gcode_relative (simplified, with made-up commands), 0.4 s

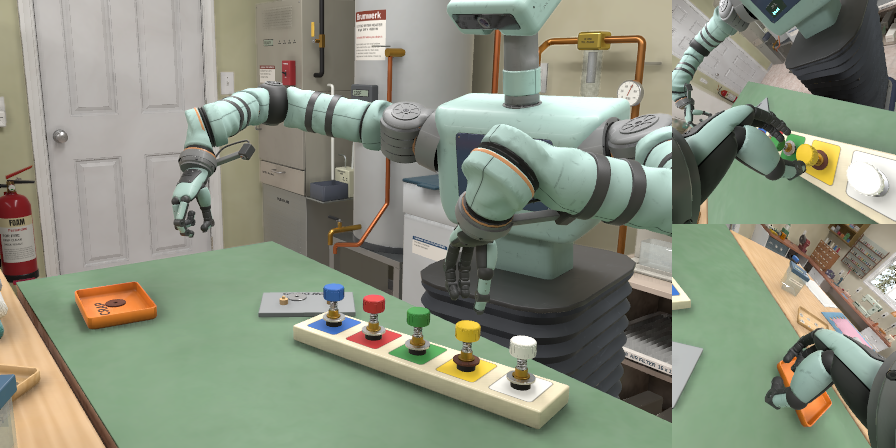R 541 -327 979, -5 17 -98, 96 29 0, 14, tips 14 20 90, 14 58 92, 6 36 62. L 499 170 981, 0 0 -100, 54 84 0, 40, tips 13 -13 104, 20 -65 105, 5 -66 105. Base. Camera 1191 576 1263, -72 -65 -23, -67 74 0

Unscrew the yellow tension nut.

T1 G91 G1 X0.0 Y0.0 Z0.0 A0.0 B0.0 C0.0 S14.8
T2 G91 G1 X0.6 Y0.3 Z-15.2 A0.0 B0.1 C-0.5 S40.3
